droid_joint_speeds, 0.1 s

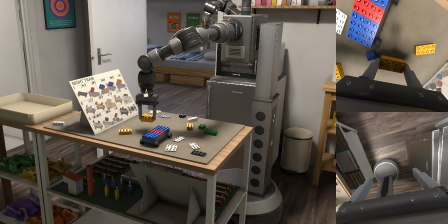R joints 118 35 -98 132 -80 22 -172, 404 -215 351, 0 0 -100, 0 -100 0, 110. L joints 84 87 -115 78 -60 6 9, 314 710 90, 1 0 -100, 96 27 1, 63. Torso joints 821. Base. Camera -608 2130 637, 47 -83 -29, -87 -49 0

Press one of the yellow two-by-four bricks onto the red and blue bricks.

[0.00, 0.00, 0.00, 0.00, 0.00, 0.00, 0.00, 0.00, -0.12, 0.11, 0.10, -0.32, -0.09, 0.20, 1.11, 0.52, 0.000, 0.000, 0.000, 0.00]
